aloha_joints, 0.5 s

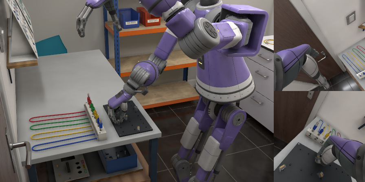R joints 34 14 -51 106 -6 -88 56, 426 -15 18, 0 0 -100, 100 -8 0, 0, tips 15 36 125, 16 57 126, 6 44 75, -10 41 66. L joints 110 37 -48 85 63 -108 35, 536 209 497, 0 0 -100, -100 0 0, 96, tips 15 12 123, 21 -106 124, 4 -106 125, -13 -107 122. Torso joints 516. Base. Camera 765 1156 773, -31 -84 -45, -94 35 -1
[1.917, 0.640, -0.843, 1.478, 1.098, -1.886, 0.608, 1.00, 0.015, 0.012, 0.123, 0.021, -0.106, 0.124, 0.004, -0.106, 0.125, -0.013, -0.107, 0.122, 0.588, 0.248, -0.883, 1.857, -0.098, -1.531, 0.981, 0.00, 0.015, 0.036, 0.125, 0.016, 0.057, 0.126, 0.006, 0.044, 0.075, -0.010, 0.041, 0.066, 0.516, 0.000, 0.000, 0.000]

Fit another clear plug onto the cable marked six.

[1.917, 0.640, -0.843, 1.478, 1.098, -1.886, 0.608, 1.00, 0.015, 0.012, 0.123, 0.021, -0.106, 0.124, 0.004, -0.106, 0.125, -0.013, -0.107, 0.122, 0.598, 0.263, -0.882, 1.873, -0.065, -1.520, 0.945, 0.01, 0.016, 0.045, 0.121, 0.018, 0.048, 0.123, 0.007, 0.044, 0.069, -0.010, 0.041, 0.061, 0.516, 0.000, 0.000, 0.000]
